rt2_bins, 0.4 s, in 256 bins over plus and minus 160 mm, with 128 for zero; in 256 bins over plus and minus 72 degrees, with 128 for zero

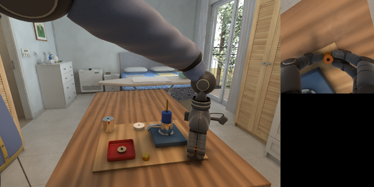R 927 -15 830, 0 0 -100, -44 -90 0, 26, tips 0 -24 157, 15 24 159, -15 24 159. Base. Camera 699 -468 1197, 5 96 -28, 100 -5 -1

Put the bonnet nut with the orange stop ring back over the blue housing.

0 128 128 132 128 128 129 243 128 129 128 128 126 128 128 126 128 128 128 128
